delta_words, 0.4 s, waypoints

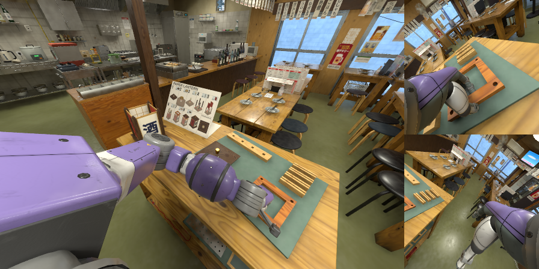R 504 202 -49, 0 100 0, 65 0 76, 96, tips 15 -12 123, 21 106 124, 4 106 125, -13 107 122. L 210 531 233, 0 100 1, -78 1 -63, 22, tips 15 -28 124, 24 -65 125, 6 -65 125, -10 -40 61. Base. Head 40 37. Camera 555, 0 60 80, 100 0 0

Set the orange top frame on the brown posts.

R right 0t500500500 L up 3 tipaway 0 close 15t503470488i498514495m499515494r500500497 B500500500 E500500
